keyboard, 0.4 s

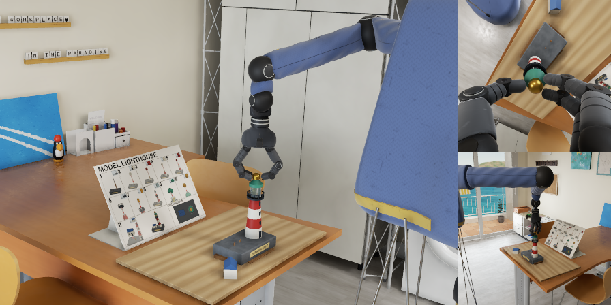R 112 575 1792, -1 100 0, -100 0 9, 28, tips 0 -26 159, 15 25 161, -15 25 160. Base. Camera 834, 1 26 96, 100 -4 0

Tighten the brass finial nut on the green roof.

> a1 w1 q41
